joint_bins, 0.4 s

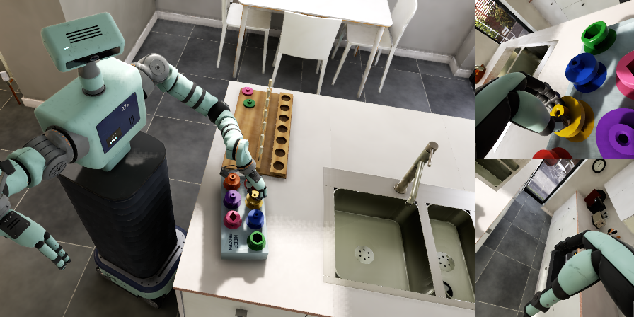R joints -18 106 70 93 148 -126 60, 309 -467 503, 1 0 -100, 100 0 1, 81, tips 13 -10 103, 18 89 104, 3 90 105. L joints 46 29 -36 98 58 -102 76, 534 107 100, 1 0 -100, -99 10 -1, 13, tips 14 -26 104, 20 -51 105, 6 -53 105. Torso joints 356. Base. Camera 728 -578 1160, -24 59 -77, 89 46 8

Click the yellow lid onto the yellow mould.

129 126 129 129 129 125 130 255 128 128 128 128 128 128 128 128 128 134 129 133 136 141 110 136 54 128 139 131 129 122 129 129 122 129 128 128 128 128
